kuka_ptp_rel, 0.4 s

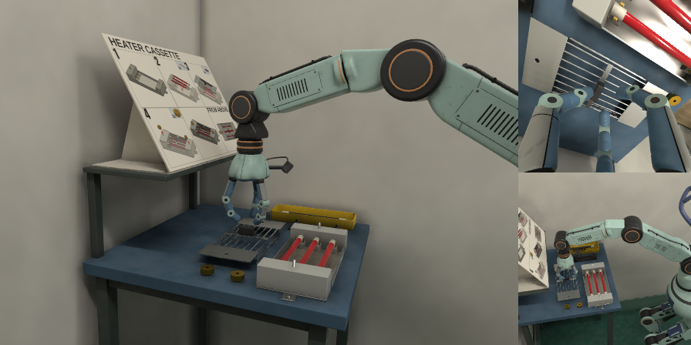R joints 5 41 56 1 73 -100, 615 -54 79, -2 0 -100, -9 100 0, 40, tips 0 -28 147, 24 14 147, -24 14 147. Torso joints 155. Base. Camera 215 718 345, 43 -88 -18, -90 -44 3

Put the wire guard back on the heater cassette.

PTP_REL {A1 0.15, A2 1.70, A3 -2.80, A4 0.16, A5 0.73, A6 -0.90}
GRIP(40.0)
